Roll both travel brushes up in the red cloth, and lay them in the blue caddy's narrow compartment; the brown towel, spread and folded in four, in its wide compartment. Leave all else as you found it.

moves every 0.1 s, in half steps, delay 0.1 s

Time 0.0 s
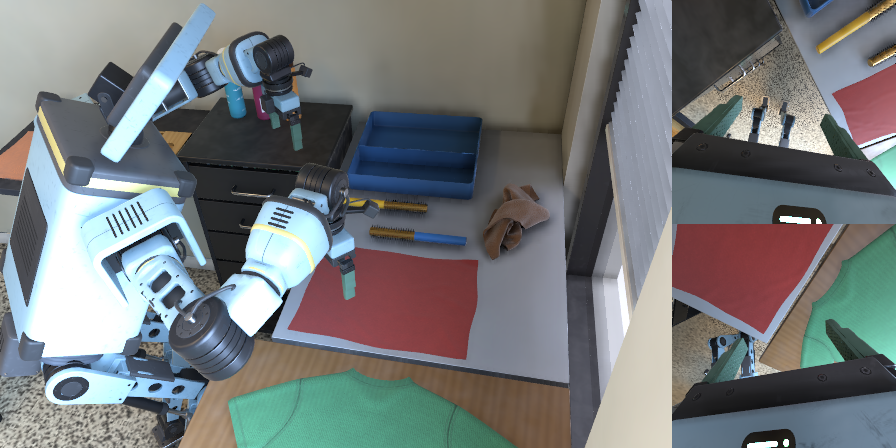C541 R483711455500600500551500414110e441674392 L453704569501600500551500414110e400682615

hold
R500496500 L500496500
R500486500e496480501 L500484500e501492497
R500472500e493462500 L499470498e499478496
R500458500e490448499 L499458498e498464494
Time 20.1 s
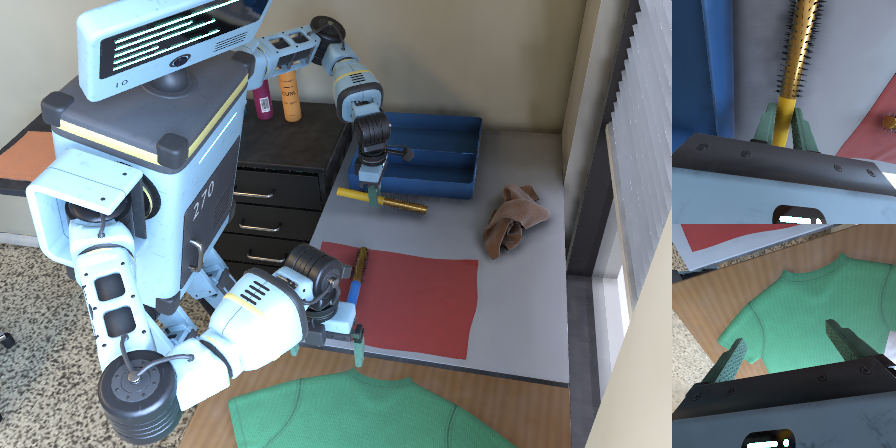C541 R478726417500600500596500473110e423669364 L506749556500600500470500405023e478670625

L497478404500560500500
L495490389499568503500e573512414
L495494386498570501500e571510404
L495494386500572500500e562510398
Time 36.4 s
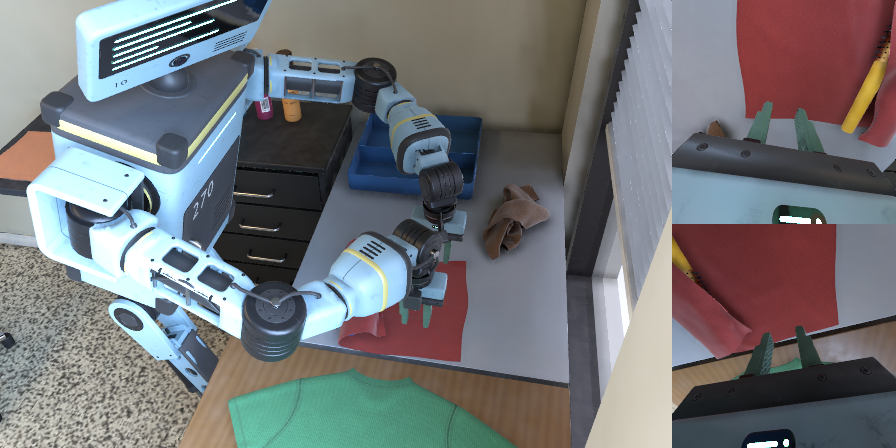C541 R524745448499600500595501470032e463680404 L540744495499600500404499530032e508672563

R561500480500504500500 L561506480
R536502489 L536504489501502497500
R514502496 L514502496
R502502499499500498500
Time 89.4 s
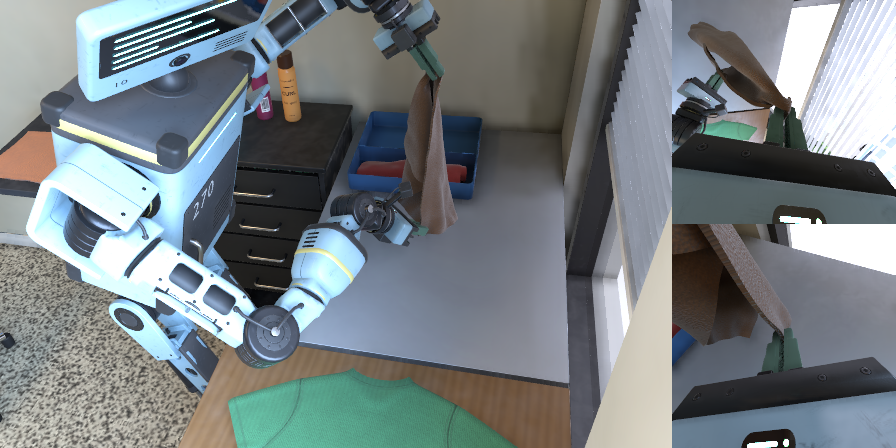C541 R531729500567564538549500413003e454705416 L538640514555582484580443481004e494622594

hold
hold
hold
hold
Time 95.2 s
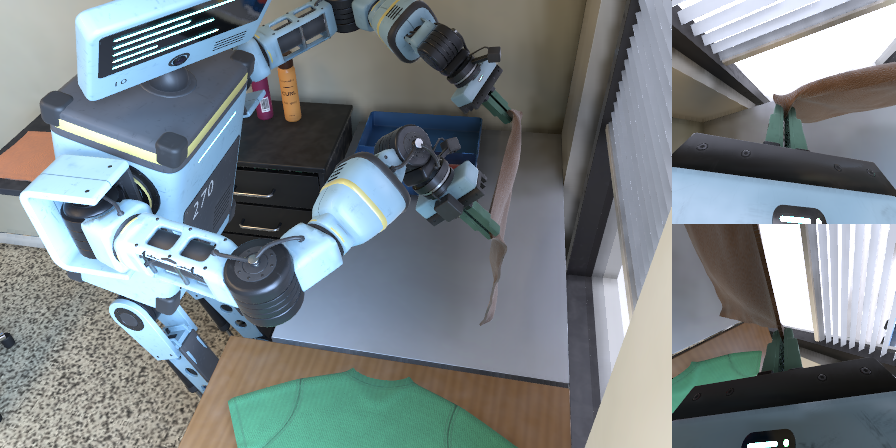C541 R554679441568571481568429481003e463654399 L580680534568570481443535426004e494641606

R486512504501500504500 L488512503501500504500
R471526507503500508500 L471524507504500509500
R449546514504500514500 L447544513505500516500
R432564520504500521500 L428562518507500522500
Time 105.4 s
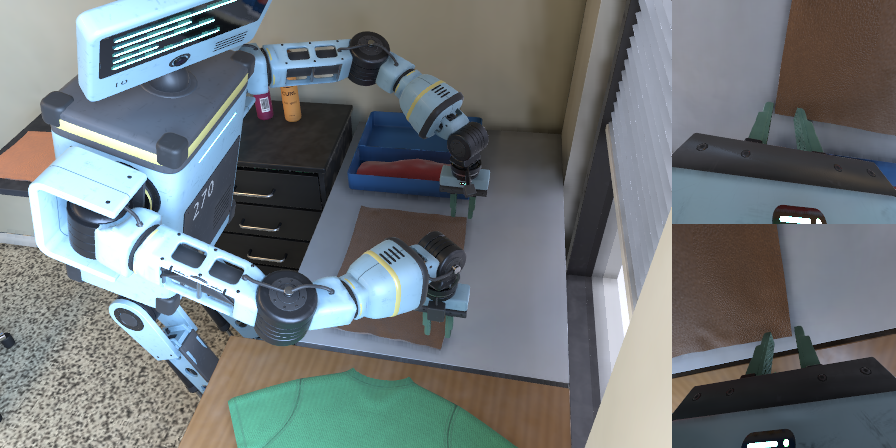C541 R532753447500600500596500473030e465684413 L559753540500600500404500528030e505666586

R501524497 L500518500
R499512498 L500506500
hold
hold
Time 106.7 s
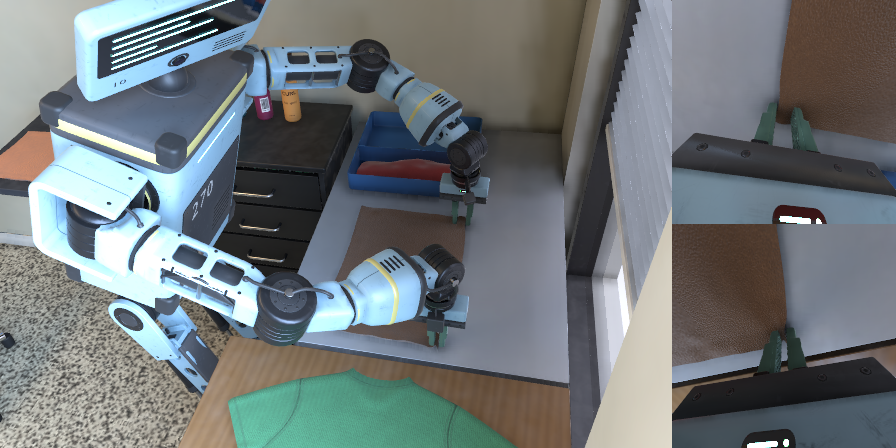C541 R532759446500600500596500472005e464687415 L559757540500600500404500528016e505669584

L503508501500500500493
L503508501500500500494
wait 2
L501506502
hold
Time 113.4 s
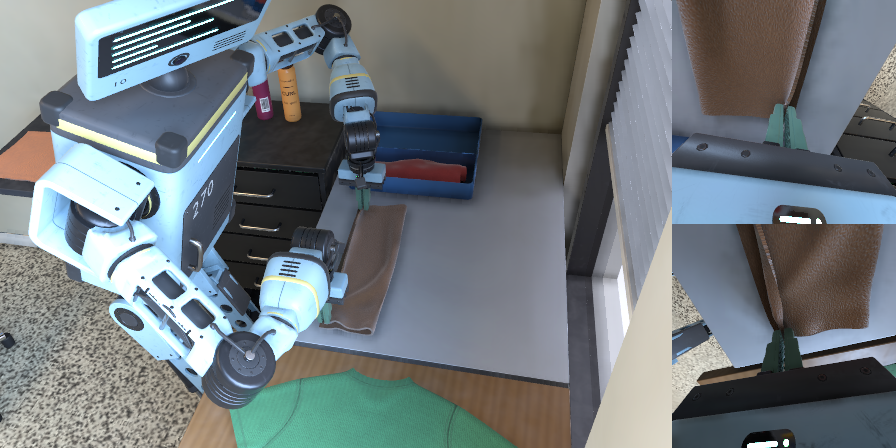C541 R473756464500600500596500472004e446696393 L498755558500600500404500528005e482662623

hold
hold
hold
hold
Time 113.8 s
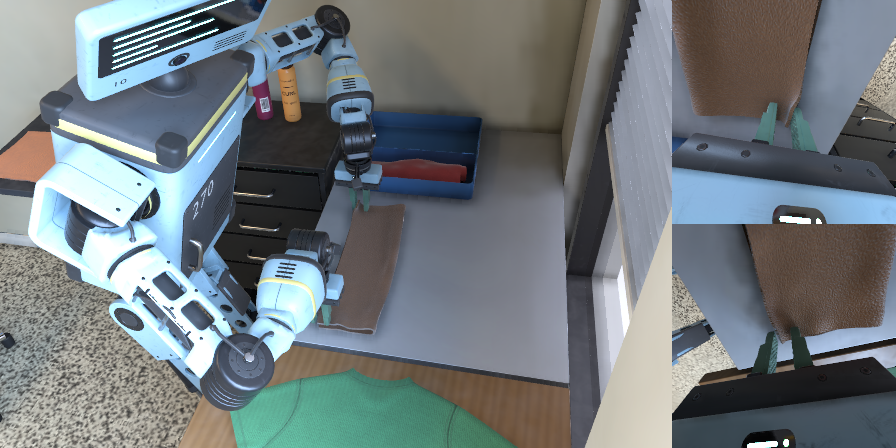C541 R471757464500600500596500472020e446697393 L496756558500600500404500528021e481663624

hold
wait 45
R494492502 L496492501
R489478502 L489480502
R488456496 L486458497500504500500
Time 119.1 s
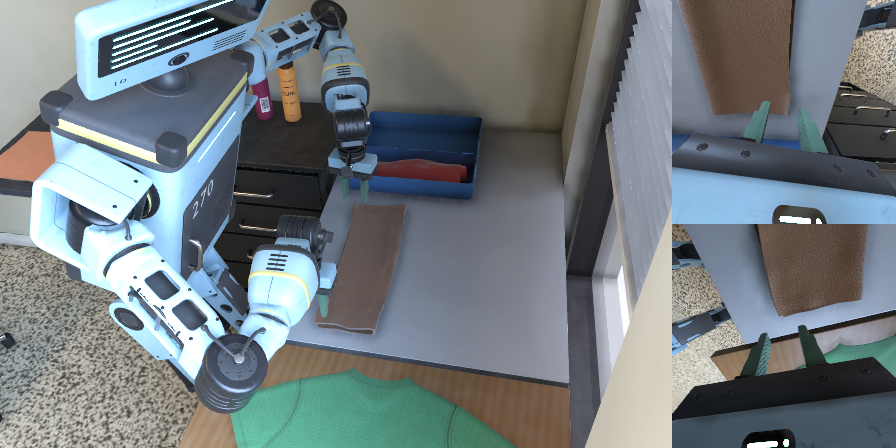C541 R469743458500600499596500472047e445691388 L494744553501600500410501543046e480659625

R512456387501500502540 L510492412501574502500
R512460383498500501540 L507496407500578500500
R512460383498500501527e426444438 L508496409498580501500
R512460383 L508496409498580501500
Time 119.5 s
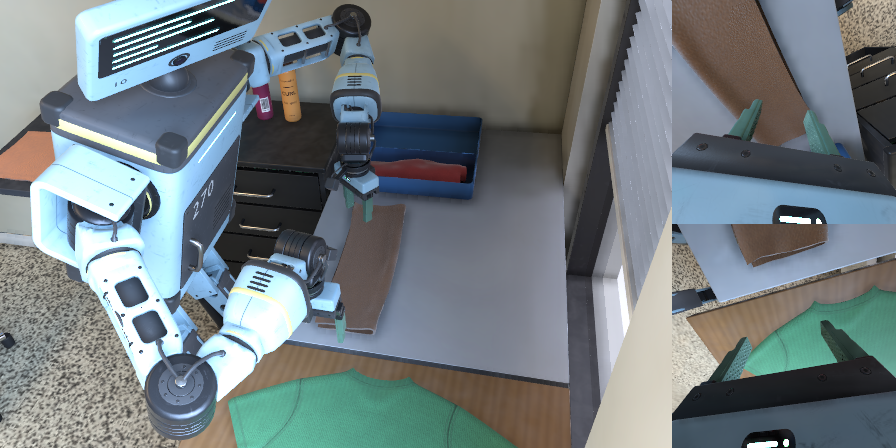C541 R471733434500600500596500472104e432681372 L495742534500600501447499585060e495657608

R513460384 L510496410498578501500e545488404
R512464397 L508498414498576501500e536488405
R511468414 L510496420499570498500
R508478442 L507496438499554498500
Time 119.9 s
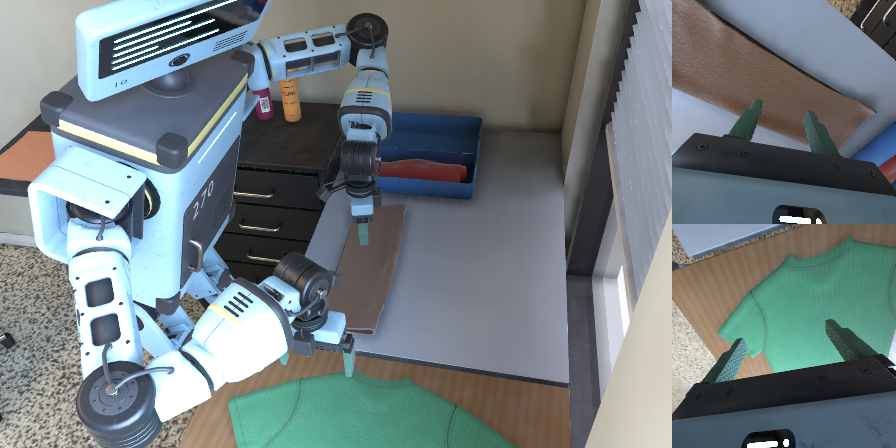C541 R474724410500600500596500472110e416671362 L497741515500600501503499600060e505655587

R504490469 L503500460498534501500
L502500482498518501500
R501500497
hold
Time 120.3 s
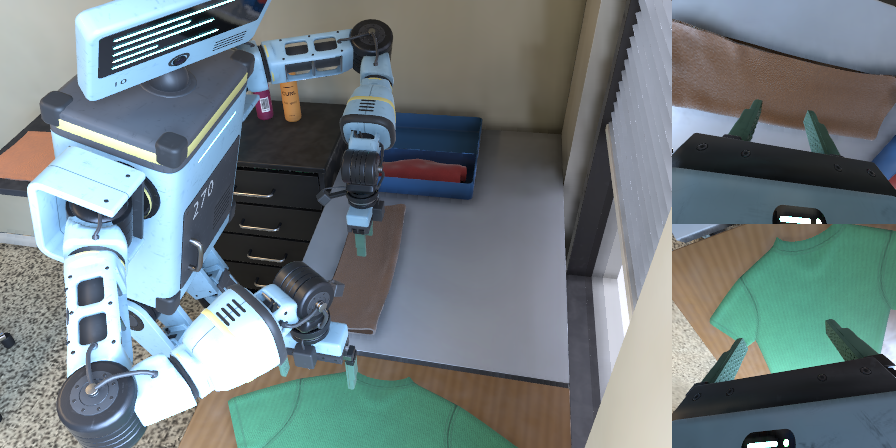C541 R475722404500600500596500472110e412668361 L498741507500600501525499597060e507655577

hold
L499510503
L500522507
L500538512
L502552513
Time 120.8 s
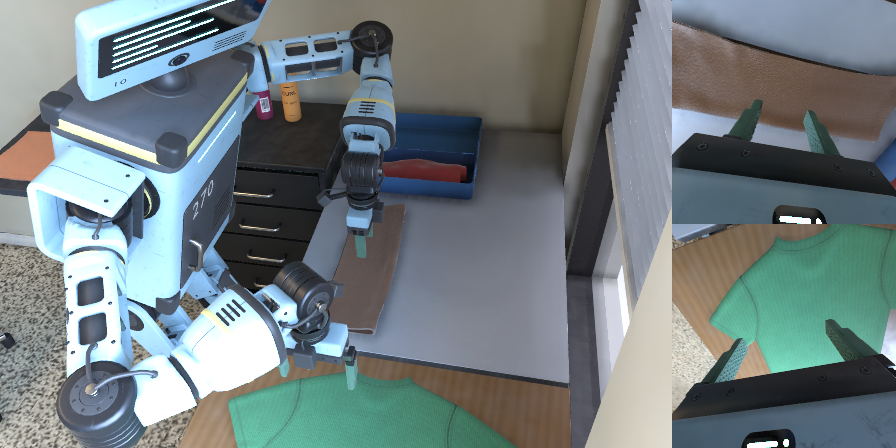C541 R475722403500600500596500472110e412668361 L498743508500600500526500597060e507656578

L500556512
L498554508
L499540506
L501526502
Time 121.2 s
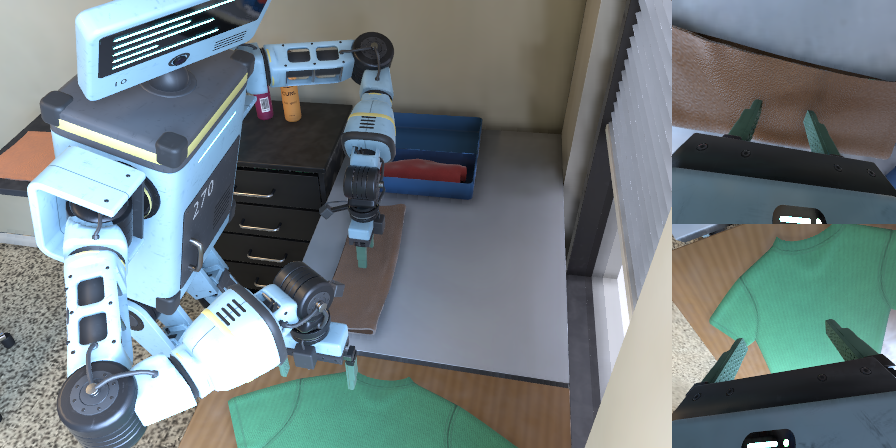C541 R475722404500600500596500472110e412668361 L498755511500600501526500597060e507663578

L500512500
Le501498494
hold
hold
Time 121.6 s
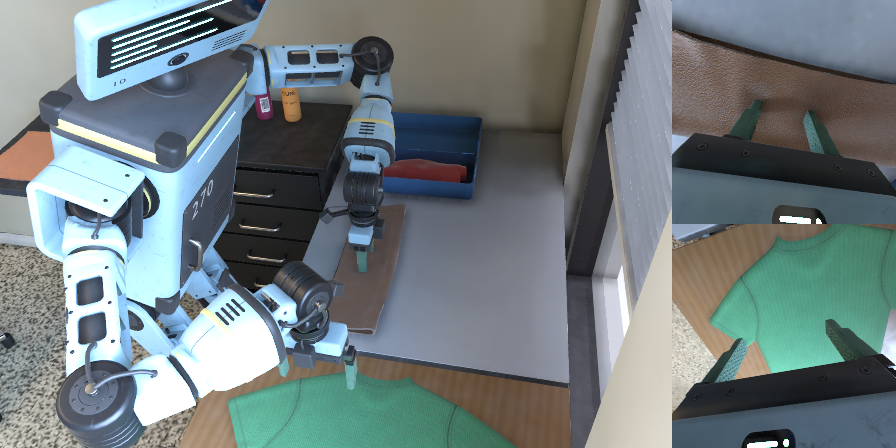C541 R474722404500600500596500472110e412668361 L498757511500600500526500597059e507664577

hold
hold
L500506500500500500490
L500506500500500500490
L500506500500500500490
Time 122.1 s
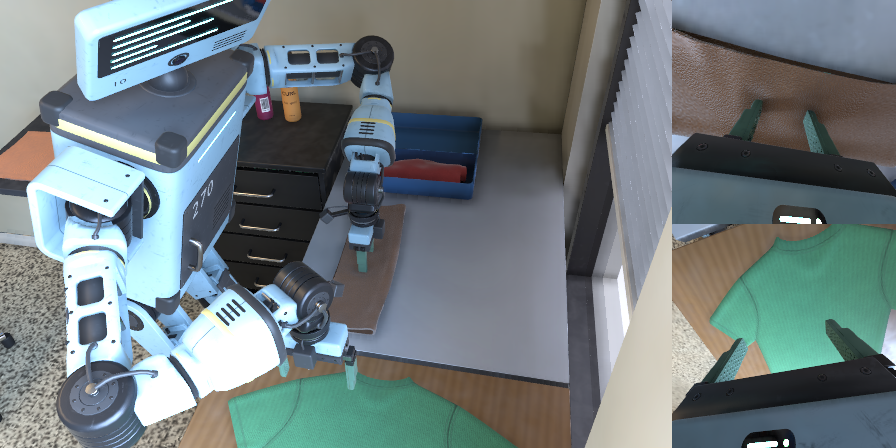C541 R474722404500600500596500472110e412668361 L498757511500600500526500597052e507664577

L501506502500500500490
L501506502500500500490
L498506501502500499490
L498506501502500499490
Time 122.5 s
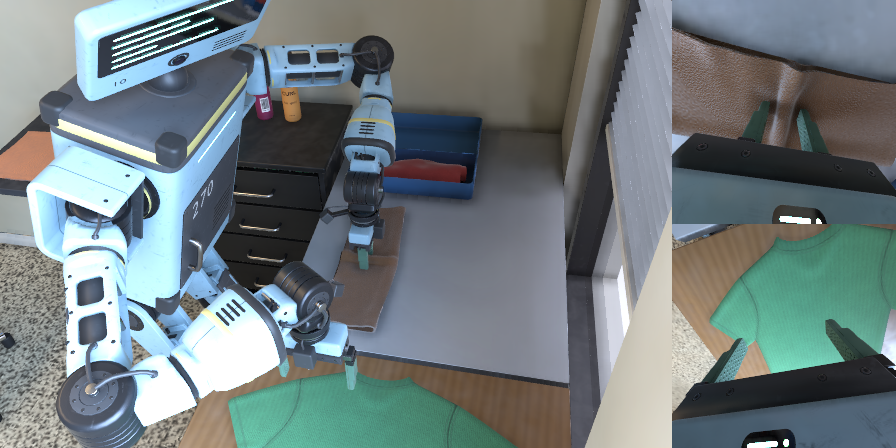C541 R475722404500600500596500472110e412668361 L498757511500600500526500597034e507664577

L498506501501500502490
L499506503501500502490
L501508502500500500490
L500508500500500500490
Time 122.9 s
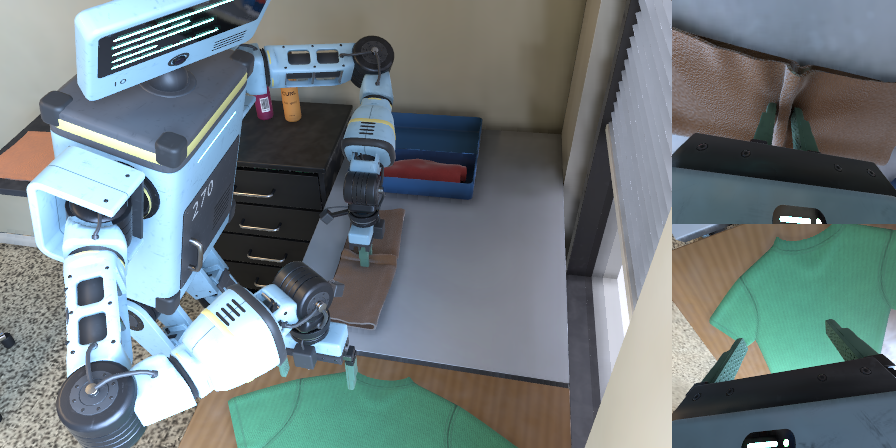C541 R475722404500600500596500472110e412668361 L498757511500600500526500597017e507664577

L498506501500500500492
L498506501500500500492
L500506500501500502494
L500506500501500502494
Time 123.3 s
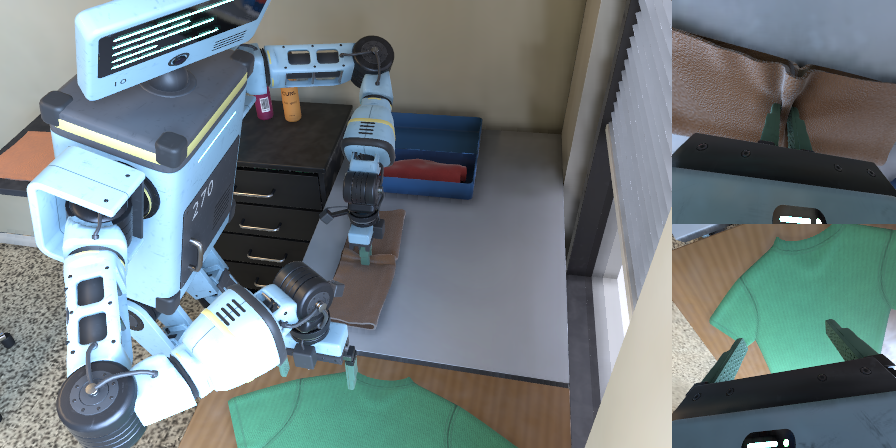C541 R475722404500600500596500472110e412668361 L498757511501600500526500597011e507664577

L500506500500500500494
hold
hold
L498488501
L500466500
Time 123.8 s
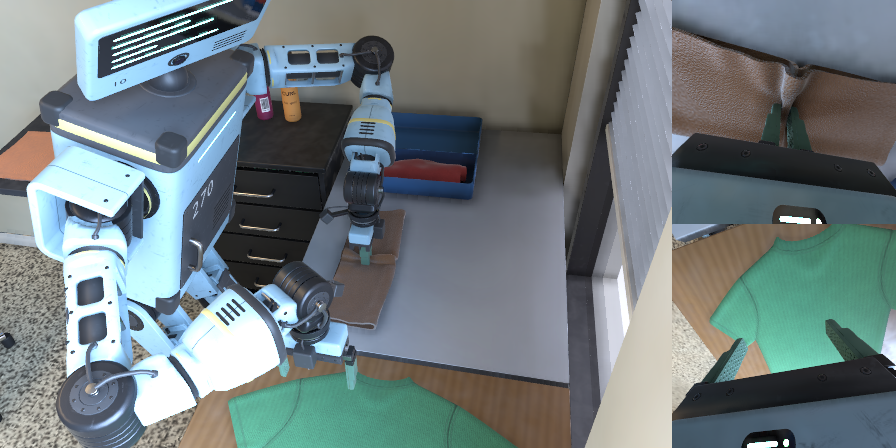C541 R475722404500600500596500472110e412668361 L498757511500600500525500597011e507664577

L500434500
L500406500
L499388498
L501384502e491428520
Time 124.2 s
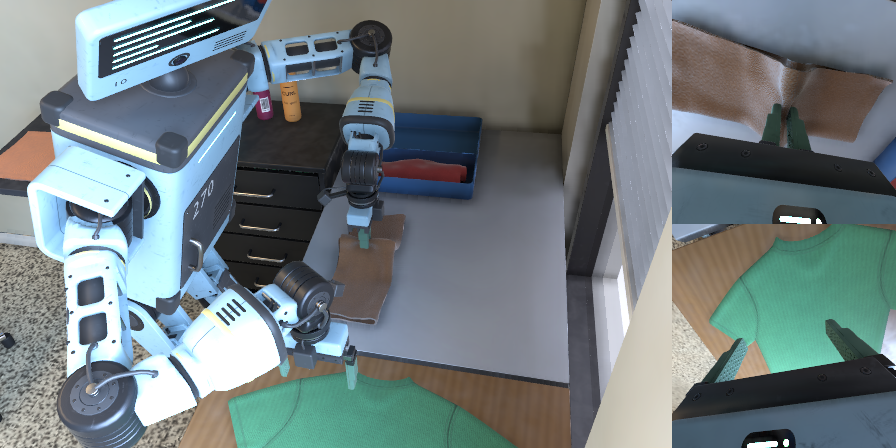C541 R475722404500600500596500472110e412668361 L498740511501600500525500597010e507656581

L502390513501494502500e486432530
L504400531501486502500e478444547
L507418558501478502500e469462573
L512430581500468500500e455468589
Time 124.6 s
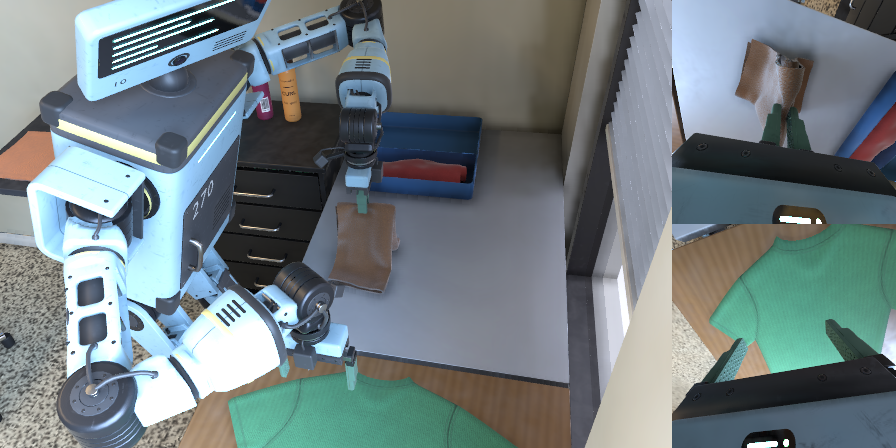C541 R475722403500600500596500472110e412668361 L498720514500600500520500598010e504642588

L513442597500462500500
L514444603500458500500
L515448604503458501500
L517450606503458501500
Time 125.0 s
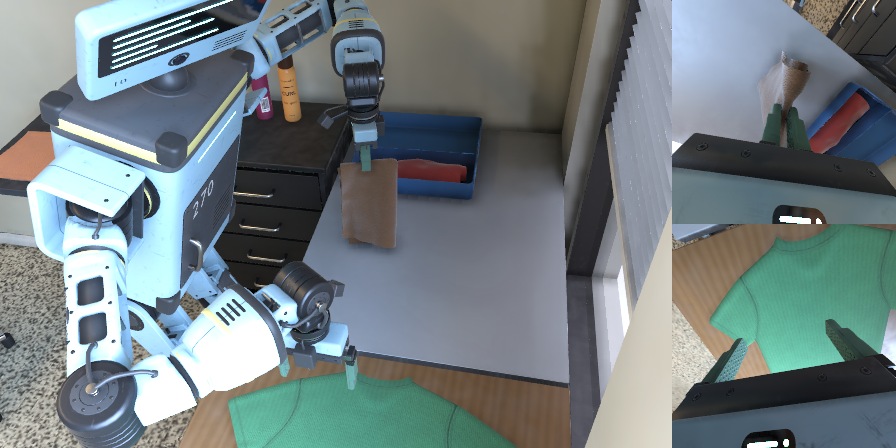C541 R475722404500600500596500472110e412668361 L501704537500600499489501599010e491638610

R500500500 L516458609503458501500
L515470612500456500500
L518484615500458500500
L519494617503458501500
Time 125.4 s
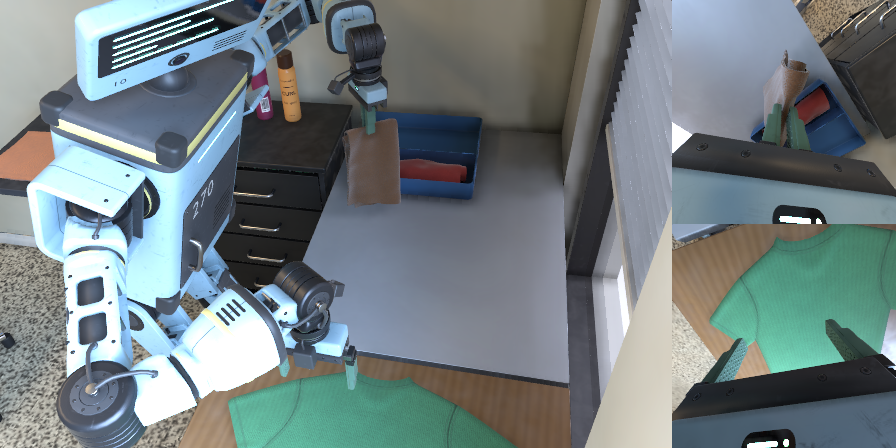C541 R475722404500600500596500472110e412668361 L505696561500600499459501591009e473644629

L518500619503456501500
L519502621503456501500
L519502621503458501500
L519500621502458499500e440538518
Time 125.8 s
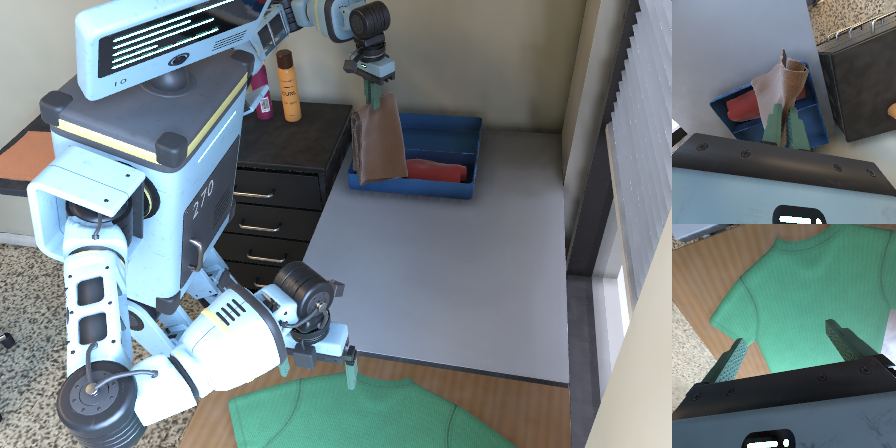C541 R475722404500600500596500472110e412668361 L508695587500600499432500573009e456654639

L519500621502456499500e448538512
L518502619503456501500e461530509
L518500619503456501500e468522506
L517502618503458501500
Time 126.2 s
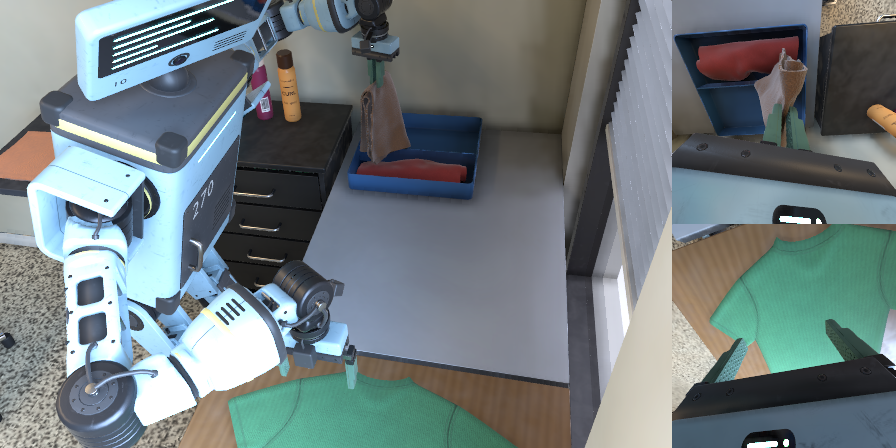C541 R475722404500600500596500472110e412668361 L512695612500600499412500548008e444661643

L515502600503464501500
L512504578504472499500
L510514548504484499500
L507528522502492499500
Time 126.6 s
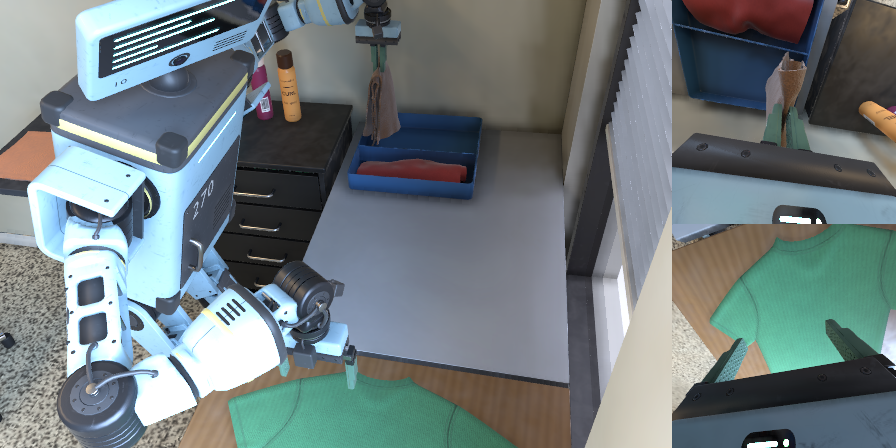C541 R475722404500600500596500472110e412668361 L514696630500600499404500528008e441663643

L506546506
L507560500
L515564497
L527560494
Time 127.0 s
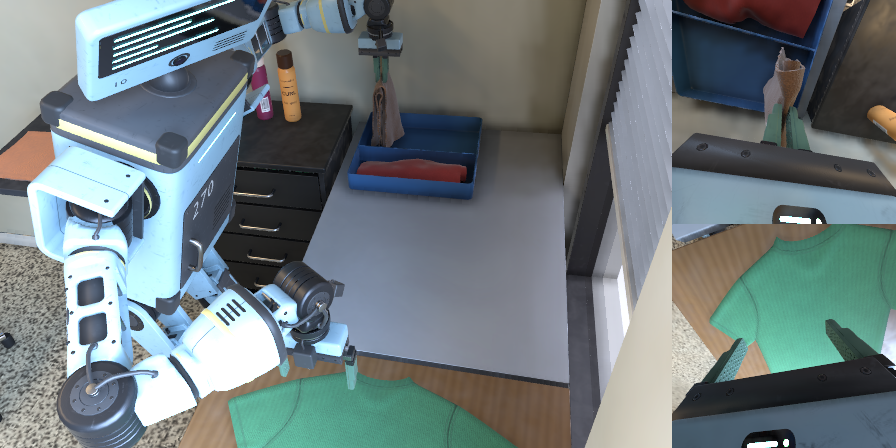C541 R475722404500600500596500472110e412668361 L516707633500600500403500525008e440664644

L547552488
L561544484
L572542482499498496500
L576546481499498491500
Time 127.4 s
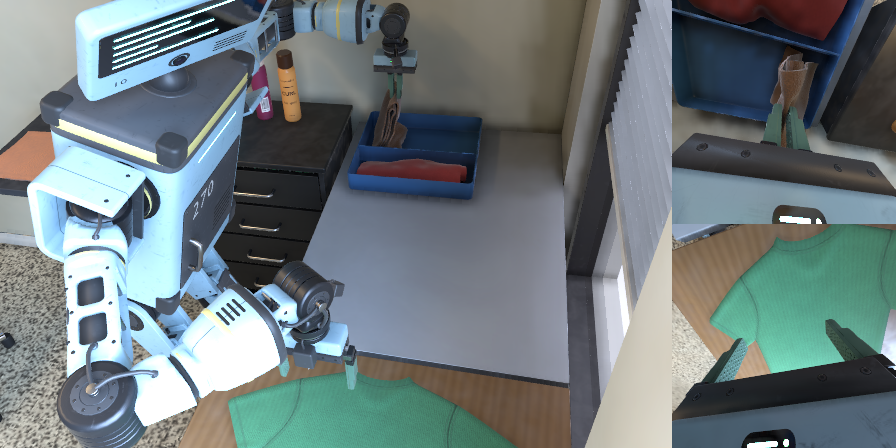C541 R475722404500600500596500472110e412668361 L527718630500600500403500525008e448659642

L575552483497500488500
L573558484497500485500
L573560484496498483500
L573562481495498482500
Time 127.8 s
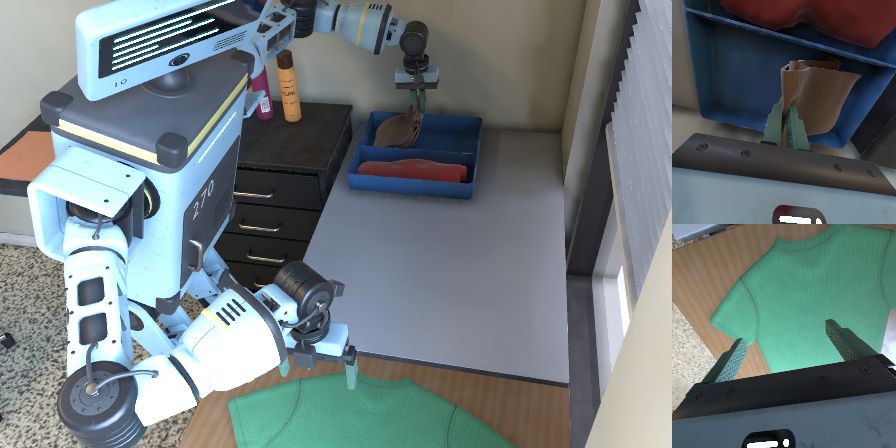C541 R475722404500600500596500472110e412668361 L543730626508600498403509524008e462655637

L573562481496500483500
L572560482496500483500
L568556484497500485500
L562550486498500489500
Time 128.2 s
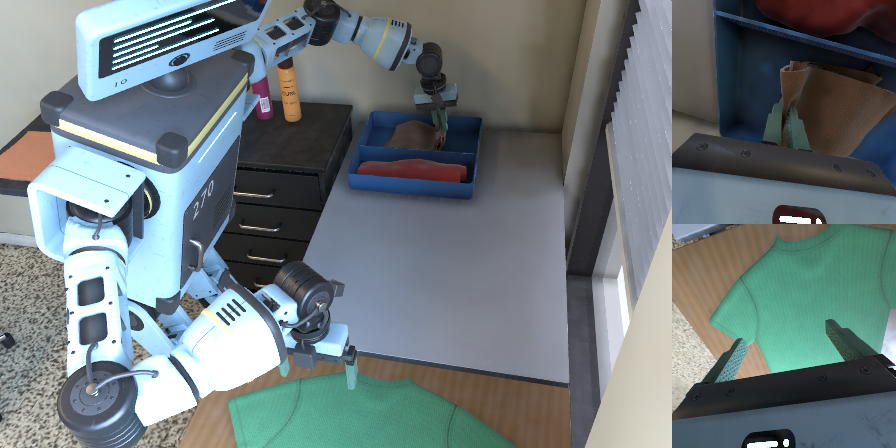C541 R475722404500600500596500472110e412668361 L559744622519598495405520524008e476657628

L556542487498500494500
L547534488499500496500
L533524493
L521516496501500497520
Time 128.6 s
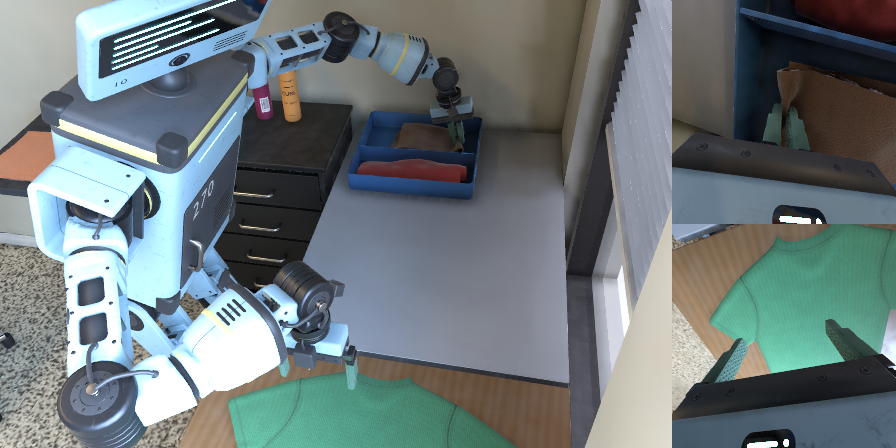C541 R475722404500600500596500472110e412668361 L570752619523597494406524523008e487665618

L511510498
hold
hold
hold
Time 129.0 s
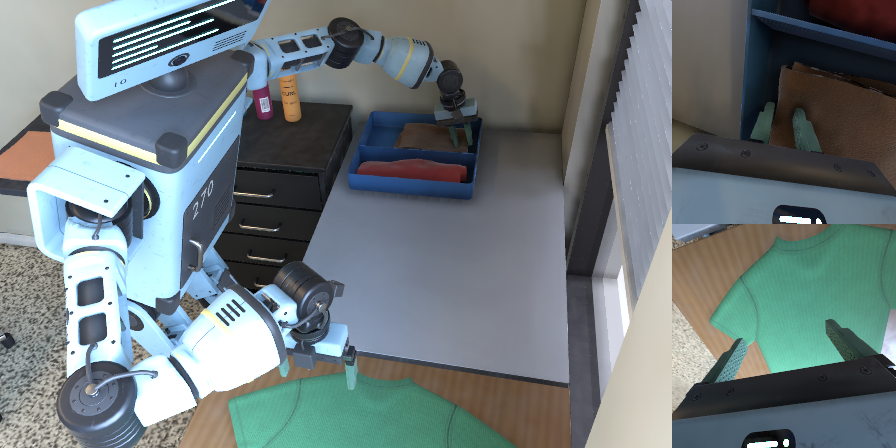C541 R475722404500600500596500472110e412668361 L572753619524597494406525523028e489667614

hold
L500494500
L503476498
L507444496
L505416492499500503500e491452515
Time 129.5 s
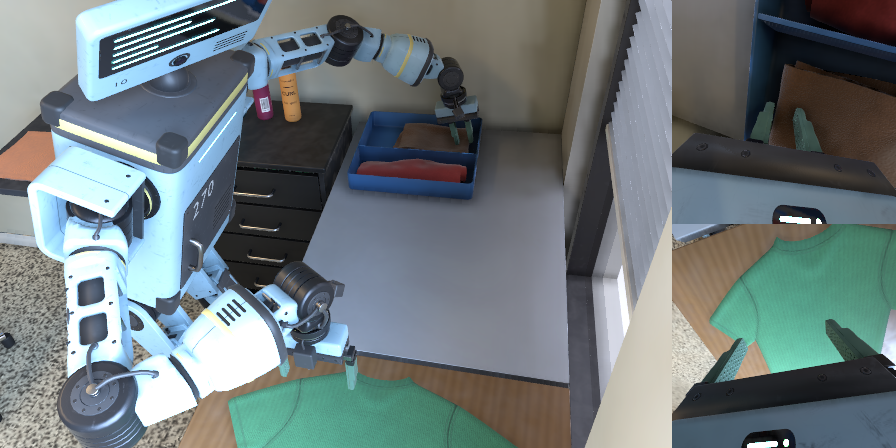C541 R475722404500600500596500472110e412668361 L573749619524597495406524524028e489666615

L489406483501500504500e483444525
L469408467502500506540e471444536
L446420449503500512540e460450538
L430428433504500517540
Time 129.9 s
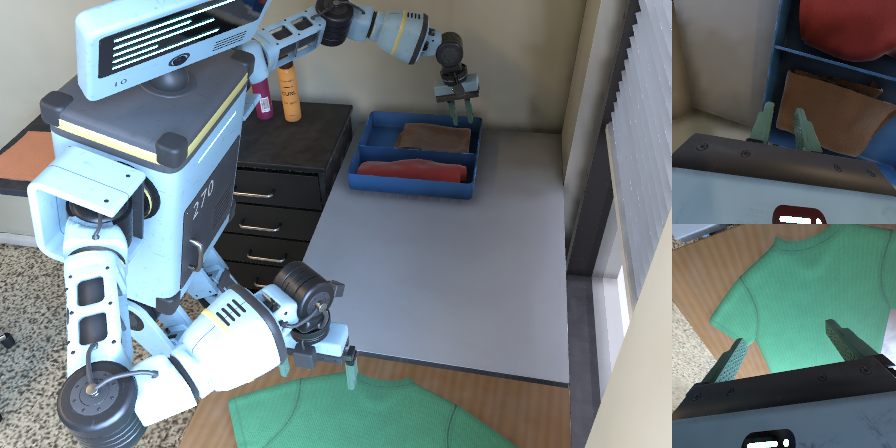C541 R475722404500600500596500472110e412668361 L569729614521598495405521524036e485655620

L423434426502500518540
L420436425502500518540
L423438429505500518538
L428442433504500517500e492480505
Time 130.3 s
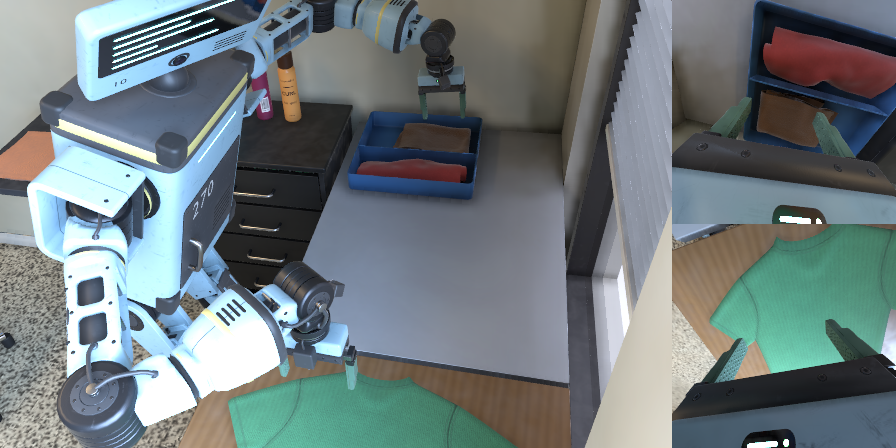C541 R475722404500600500596500472110e412668361 L552715598509600498403509524094e477648627

L445456448502502513500e496480501
L463472465502502511500
L482486483
L494498494
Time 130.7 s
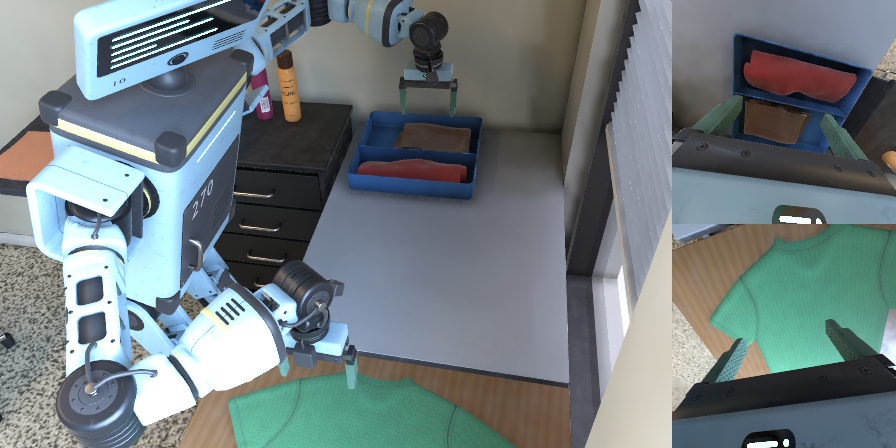C541 R475722404500600500596500472110e412668361 L542706588501600501403501525110e475645628

hold
hold
L499510513499486503500
L498524530502468506460
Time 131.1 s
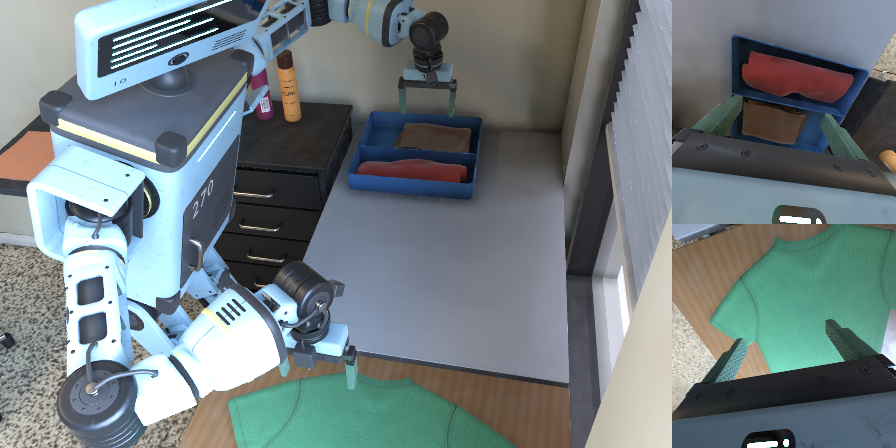C541 R475722404500600500596500472110e412668361 L542706588500600500403500525110e475644628

L497542554505446511460
L496554572509426513460
L494560583511414514470
L495564587516412513500
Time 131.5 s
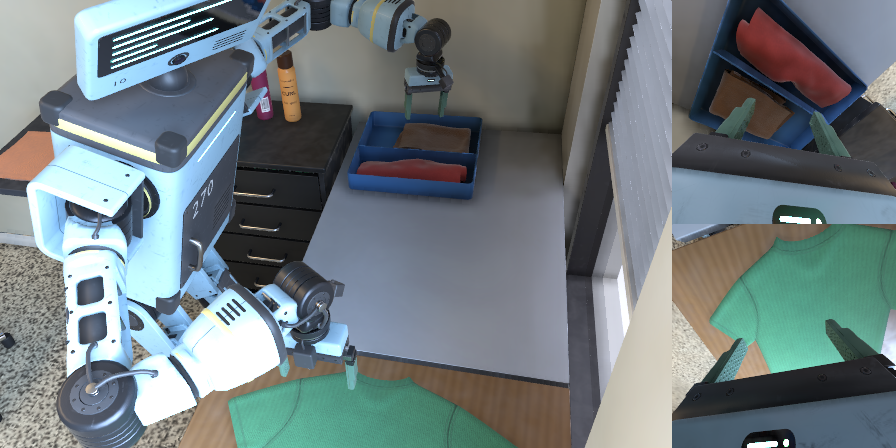C541 R475722404500600500596500472110e412668361 L541716601491600502403492478070e475647628

L493568585519412514500
L494572578520412513500e520534487
L490576569524414511500e522532483
L488576558525422510500
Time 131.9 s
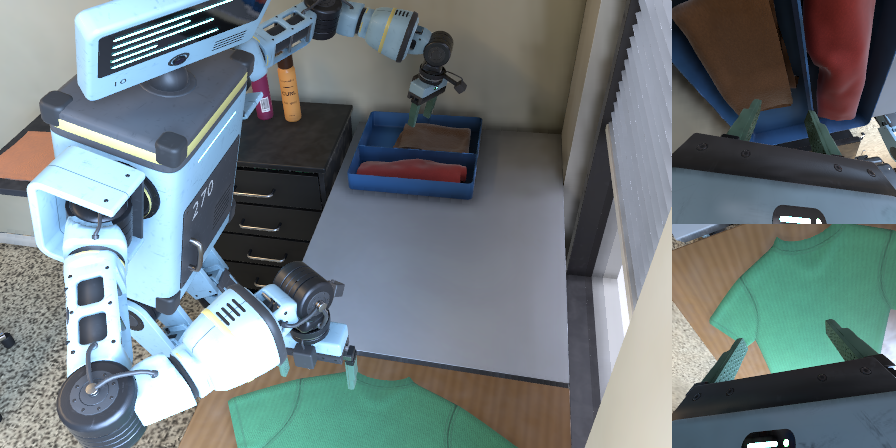C541 R475722404500600500596500472110e412668361 L539731619478597505439490421062e478653626

L492556543522442507500
L494540528515462505500
L497518514507480500500
hold
